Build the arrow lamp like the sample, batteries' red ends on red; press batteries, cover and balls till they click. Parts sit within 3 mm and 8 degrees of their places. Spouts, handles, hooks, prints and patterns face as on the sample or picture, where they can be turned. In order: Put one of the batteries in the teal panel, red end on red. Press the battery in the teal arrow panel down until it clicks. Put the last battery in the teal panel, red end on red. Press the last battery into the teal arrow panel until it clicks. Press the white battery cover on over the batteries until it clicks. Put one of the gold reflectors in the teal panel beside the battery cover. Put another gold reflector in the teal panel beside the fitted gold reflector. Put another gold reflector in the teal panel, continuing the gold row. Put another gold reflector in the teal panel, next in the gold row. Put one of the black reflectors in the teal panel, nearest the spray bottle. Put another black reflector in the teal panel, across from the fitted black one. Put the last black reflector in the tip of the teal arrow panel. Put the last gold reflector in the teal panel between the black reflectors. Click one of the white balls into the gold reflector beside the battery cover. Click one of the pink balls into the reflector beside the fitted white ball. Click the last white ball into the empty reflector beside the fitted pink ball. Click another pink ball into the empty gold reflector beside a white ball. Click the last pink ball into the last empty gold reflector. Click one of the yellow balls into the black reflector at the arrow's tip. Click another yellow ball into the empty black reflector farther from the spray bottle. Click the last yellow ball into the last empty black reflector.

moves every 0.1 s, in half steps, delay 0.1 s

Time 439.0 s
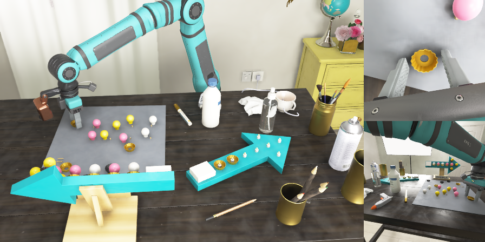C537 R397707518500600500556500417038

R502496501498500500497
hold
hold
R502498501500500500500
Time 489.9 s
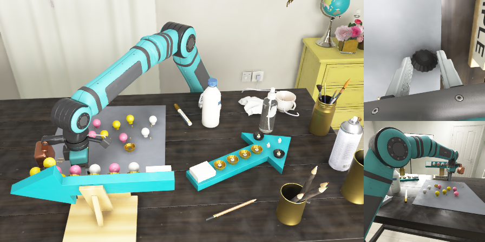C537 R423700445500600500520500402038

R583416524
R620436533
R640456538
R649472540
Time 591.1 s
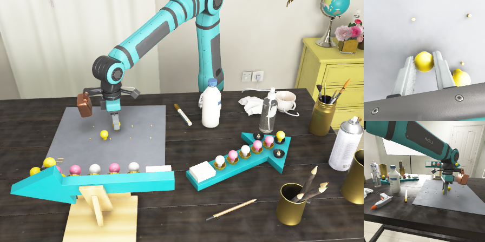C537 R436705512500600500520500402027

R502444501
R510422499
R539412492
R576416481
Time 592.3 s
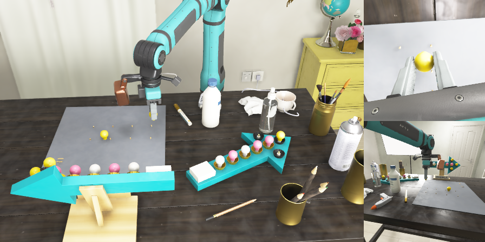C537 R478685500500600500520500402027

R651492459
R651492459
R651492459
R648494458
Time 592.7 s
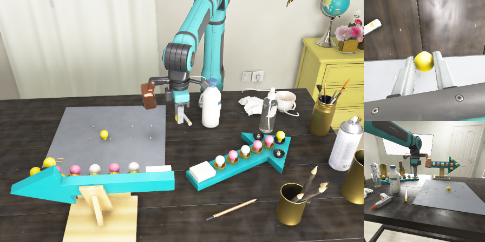C537 R501684493499600500520500402027

R648494458
R648496458
R650496457
R650496457
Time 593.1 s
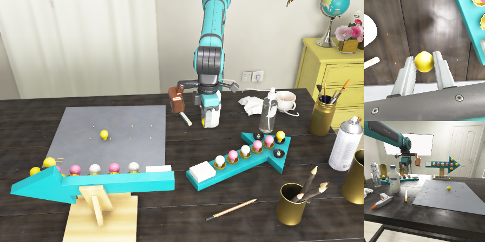C537 R523684486499600500520500402027

R650496457
R648498458
R649500460
R649500460
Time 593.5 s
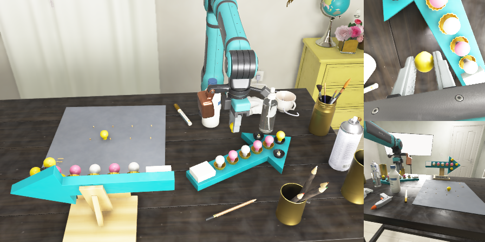C537 R546683480499600500520500402027

R648502458
R644508459
R629518463
R608530470
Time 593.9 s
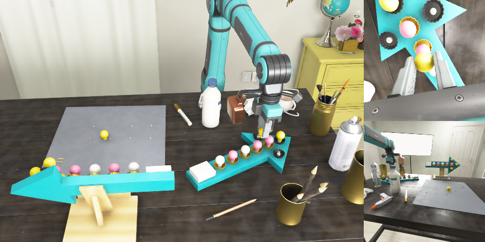C537 R566684474499600500520500402027

R576536481
R545536489
R519524495
hold
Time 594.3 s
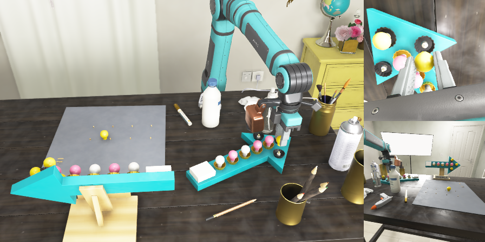C537 R578690470500600500520500402027

R502504501
hold
hold
hold
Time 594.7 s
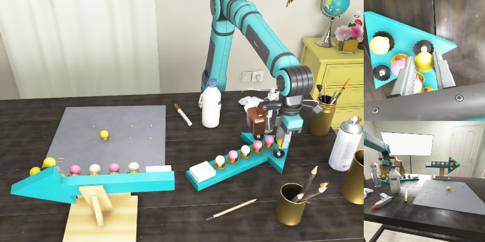C537 R579691470500600500520500402027

hold
hold
R497496503
R495496503
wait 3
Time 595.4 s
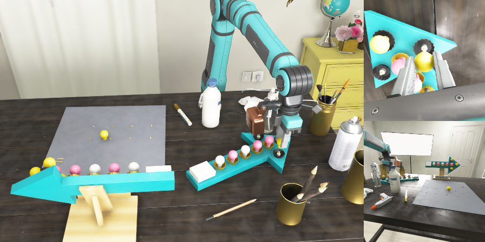C537 R578691470500600500520500402027

hold
R499508502
R499516502
R499522502
R499522502
R500518502
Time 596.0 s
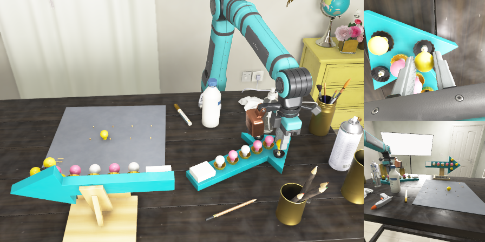C537 R578694470500600500520500402027

R500514502
R499510502
R499508502500500500492
R499506502
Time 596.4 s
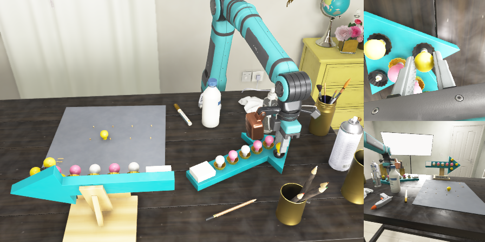C537 R578696470500600500520500402027

R499508502
R499508502
R499510502
R499508502
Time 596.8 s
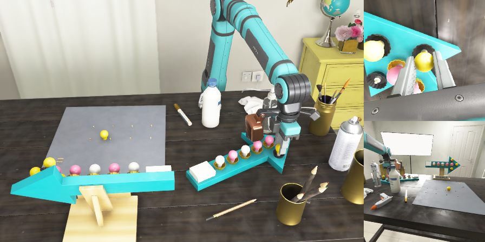C537 R578698470500600500520500402027

R499510502
hold
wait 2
R499502502
R499498502500500500510
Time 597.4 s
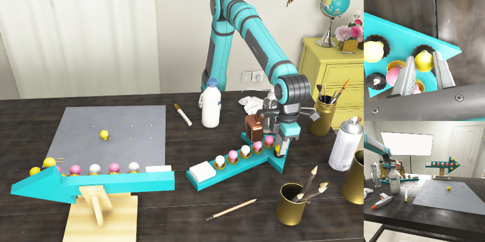C537 R578698470500600500520500402027

R499496502500500500509
hold
hold
hold
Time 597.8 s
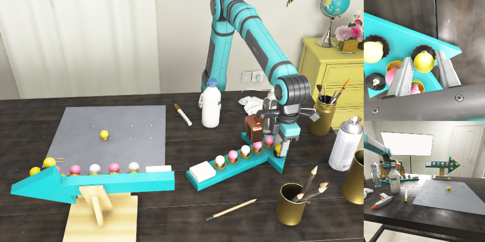C537 R578698470500600500520500402036

hold
R499484502
R499468502
R491444504
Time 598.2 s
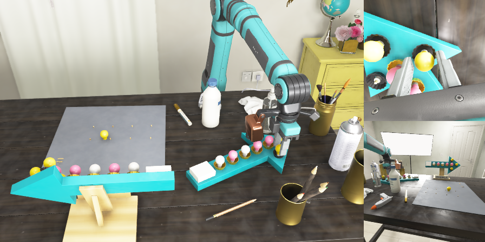C537 R578697470500600500520500402036

R475430506
R438432514500498500500
R400444520500494500504
R370464525500492500500
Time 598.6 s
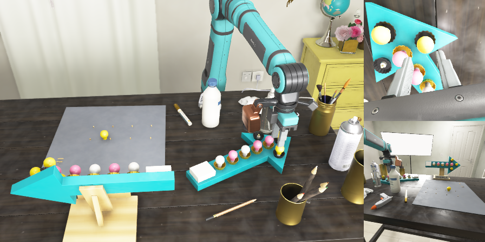C537 R571687471500600500521500402039

R355478529500492500500
R349490531500490502500
R347494531500490502500
R347498531500490502500
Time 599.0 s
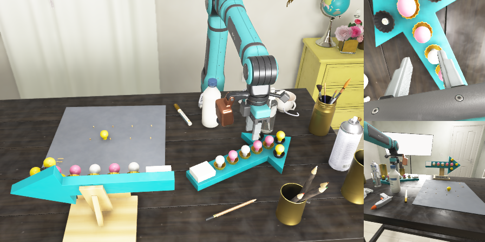C537 R549685475500600500526500403040

R347500531500490502500
R345500530500490500500
R345500532500490500500
R345502530499490502500
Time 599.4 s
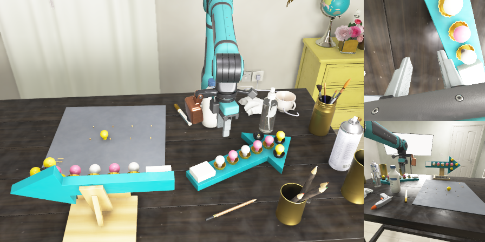C537 R525685480501600500531500405040

R346504529499490502500
R346504529499490502500
R346504529500490502500
R345504532500490502500
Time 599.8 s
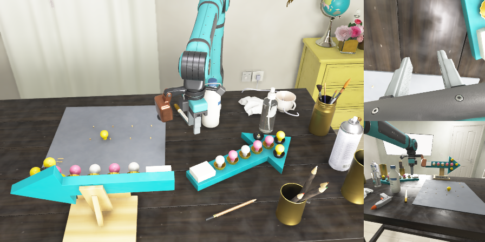C537 R505686484501600500535499406040

R346506529500490502500
R346506529500490502500
R346508529500490502500
R346508529500490502500
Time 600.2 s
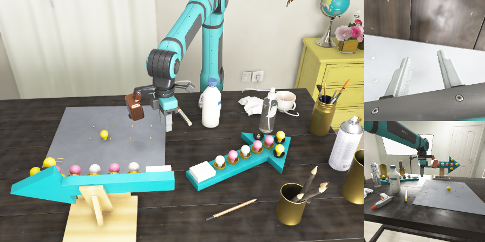C537 R481687488501600500540500409040

R346508529500490502500
R346508529500490502500
R346512529500490502500
R346514529499490502500
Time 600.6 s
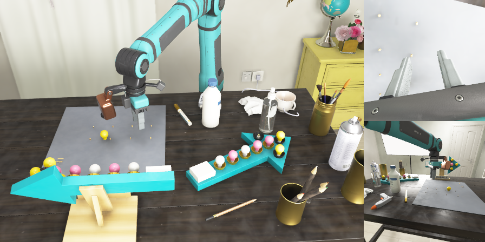C537 R455689493501600500546500411040

R352518528499490502500
R368528526500492500500
R390536520500492500500
R425542515500492502500
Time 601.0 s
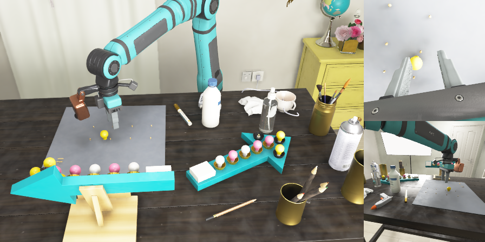C537 R433692497501600500550499413040

R455538510
R481526505
hold
hold
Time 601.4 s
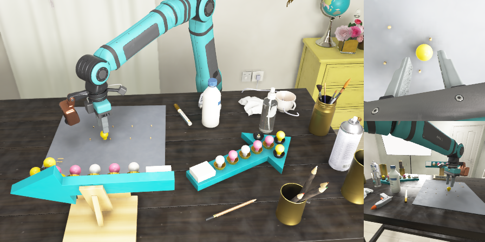C537 R427698498500600500552500415040

R502500501500500500500
R502498501
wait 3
R504496501
R506496500
hold
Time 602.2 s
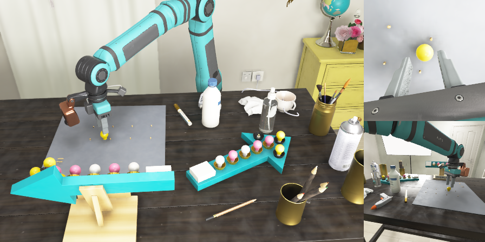C537 R427698498500600500552500415040

hold
hold
hold
R502512501
R502524501
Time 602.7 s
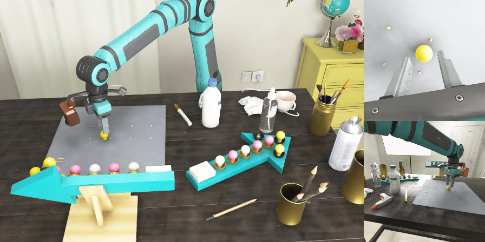C537 R428698498500600500552500415040

R502536501
R502536500
R502528501
R502518501
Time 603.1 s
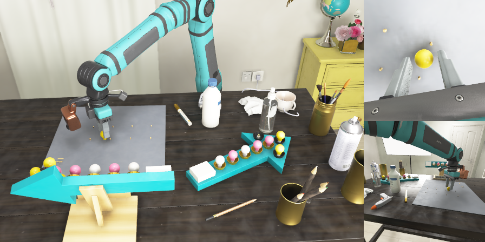C537 R428704498500600500552500415040

hold
hold
hold
hold
R502498501500500500483
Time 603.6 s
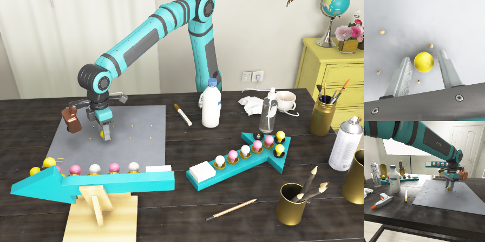C537 R428705498500600500552500415040

hold
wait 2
R500496502500500500494
hold
hold
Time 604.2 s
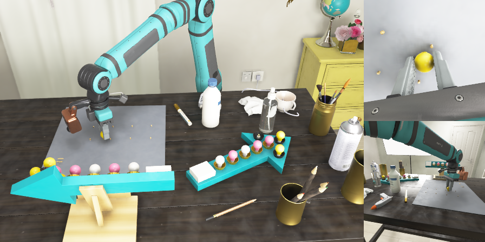C537 R428705498500600500552500415027

R502498500
hold
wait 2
R502486500
R502472500
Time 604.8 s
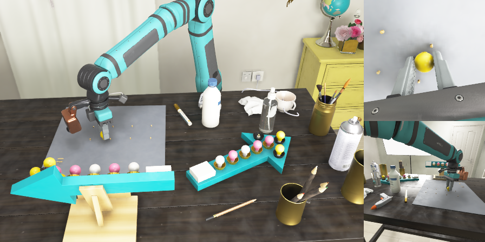C537 R428705498500600500552500415027

R502446501
R506424500
R527406501
R556400500
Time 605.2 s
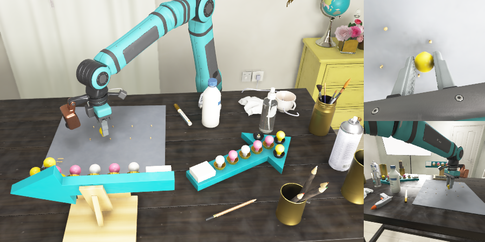C537 R428699498500600500552500415027

R593420499
R621446498
R642470497
R650482497
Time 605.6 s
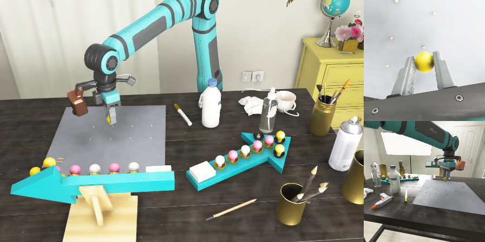C537 R441686497500600500552500415027

R652488496
R652490496
R652492496
R652494498
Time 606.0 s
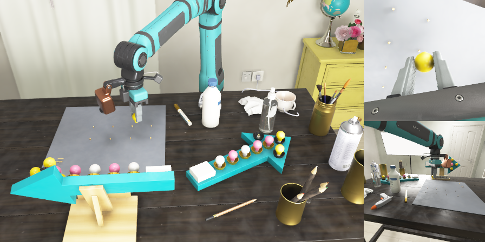C537 R464684496500600500552500415027

R652494498
R652494498
R652494496
R652494496
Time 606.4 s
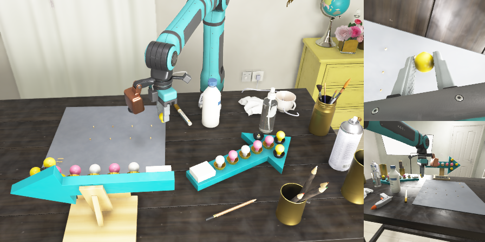C537 R484684496500600500552500415027

R652496496
R652496496
R652496496
R652496496
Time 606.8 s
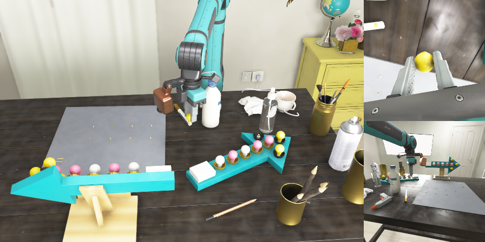C537 R511683494499600500552500415027

R652496496
R652496496
R652496496
R652498496
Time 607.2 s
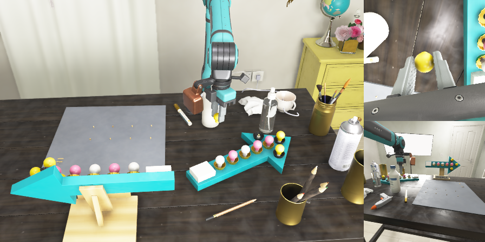C537 R534683494499600500552500415027

R650500497
R644504498
R619520498
R589536500
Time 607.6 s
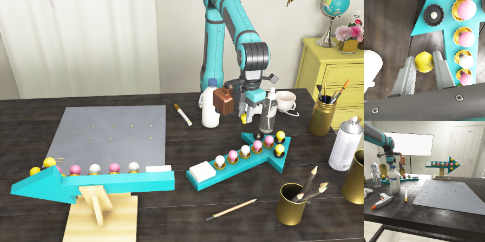C537 R557683493499600500552500415027

R552546501
R525544502
R509530502
hold
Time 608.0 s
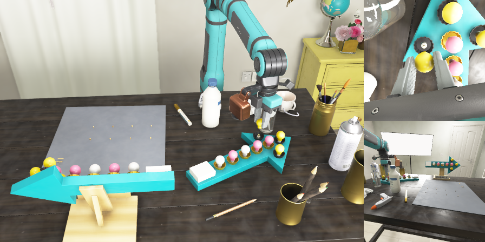C537 R565690493500600500552500415027

hold
hold
hold
hold
R499498502
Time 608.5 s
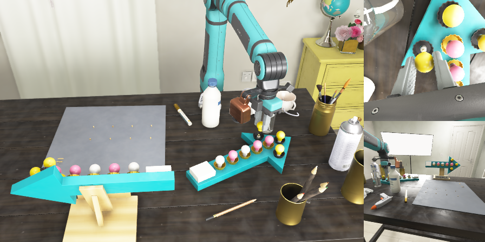C537 R566691493500600500552500415027

R497498503
R495498505
hold
hold
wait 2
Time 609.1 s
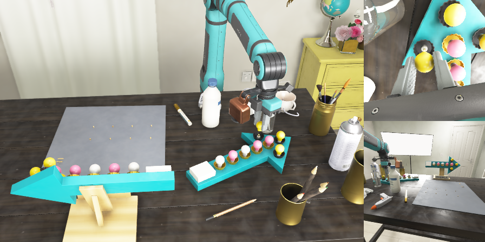C537 R565691493500600500552500415027

R499506502
R499516502
R499522502
R499522502
R499516502
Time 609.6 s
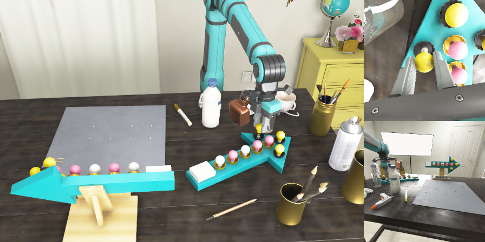C537 R565694493500600500552500415027

R499512502
R499510502
R499508502500500500492
R499508502
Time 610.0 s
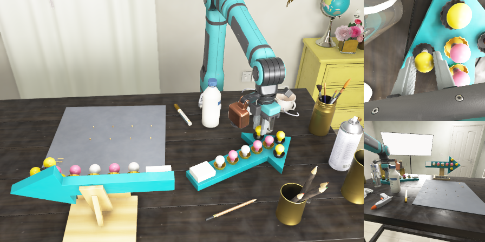C537 R565697493500600500552500415027

R500508502
R500510502
R499510502
R499510502
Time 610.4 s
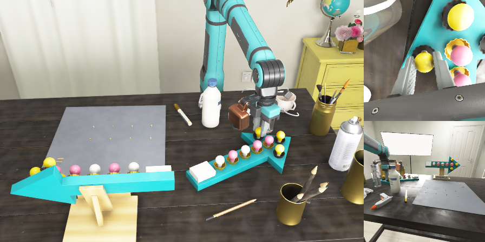C537 R565698493500600500552500415027

R499512502
R499512502
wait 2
R499504502
R499500502500500500510
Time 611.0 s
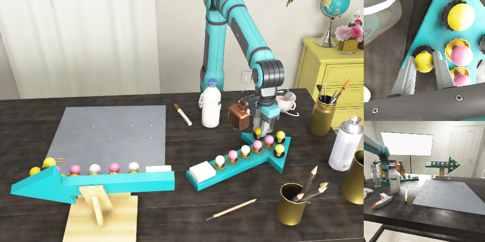C537 R565698493500600500552500415027

R499498502500500500509
hold
hold
hold
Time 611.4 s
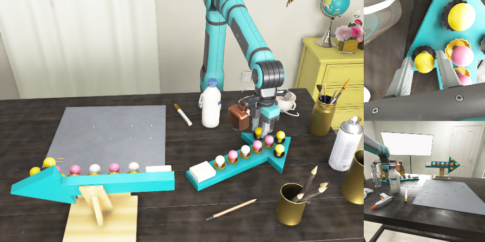C537 R565698493500600500552500415036

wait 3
R499486502
R499474502
R499452502
R499434502
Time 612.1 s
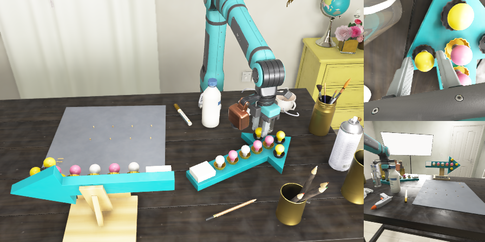C537 R565697493500600500552500415036

R499412502
R499396502500500500524
R499394502
R500402502
